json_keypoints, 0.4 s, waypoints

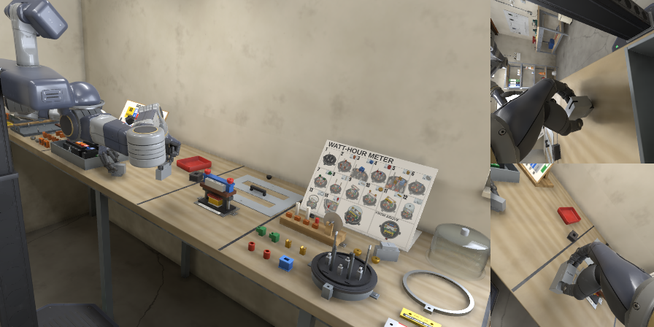R 378 -228 162, -1 -1 -100, 94 34 -1, 39, tips 15 17 124, 23 71 126, 7 70 125, -11 43 56, -22 42 51. L 390 111 41, 35 -45 -82, 79 61 0, 42, tips 15 -18 125, 24 -75 126, 7 -75 125, -10 -40 66, -21 -39 60. Base. Camera -463 -1237 658, 75 56 -34, 62 -78 9
{"right": {"points": [378.4, -227.6, 281.9, 350.1, -238.5, 162.2, 405.1, -218.3, 161.7], "thumb": [15.3, 17.0, 124.5], "index": [23.3, 70.7, 125.7], "middle": [6.9, 70.4, 125.2], "ring": [-10.6, 42.7, 56.1], "little": [-22.2, 41.6, 51.3]}, "left": {"points": [348.1, 165.5, 139.6, 414.8, 130.2, 41.3, 365.9, 92.4, 41.1], "thumb": [15.1, -18.4, 124.5], "index": [23.5, -75.1, 125.5], "middle": [6.5, -75.3, 125.3], "ring": [-9.8, -40.0, 65.8], "little": [-21.1, -38.8, 59.8]}, "base": [0.0, 0.0, 0.000]}

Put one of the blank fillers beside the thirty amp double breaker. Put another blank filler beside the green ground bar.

{"right": {"points": [378.4, -227.5, 282.1, 356.9, -235.9, 162.3, 398.3, -220.7, 161.9], "thumb": [16.3, 39.0, 119.6], "index": [22.4, 60.0, 123.0], "middle": [6.4, 59.5, 121.4], "ring": [-10.8, 43.0, 56.1], "little": [-21.4, 40.7, 51.9]}, "left": {"points": [348.1, 165.6, 138.3, 410.9, 127.4, 40.0, 369.9, 95.6, 39.8], "thumb": [15.1, -24.4, 124.5], "index": [23.5, -70.1, 125.5], "middle": [6.5, -70.3, 125.3], "ring": [-9.9, -40.3, 65.9], "little": [-20.9, -38.8, 59.9]}}
